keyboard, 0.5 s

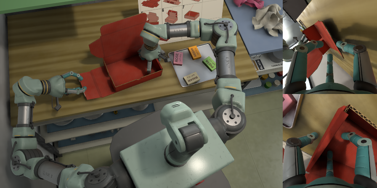R 87 1095 651, 5 100 2, -92 5 -39, 69, tips 0 -43 146, 36 22 146, -36 21 146. L -232 1069 509, 75 56 34, -51 83 -23, 41, tips 0 29 146, 24 -14 146, -25 -14 146. Base. Camera 1116, 4 91 40, 100 -4 0

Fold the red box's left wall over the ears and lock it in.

R> a3 s1 q1 L> a1 f1
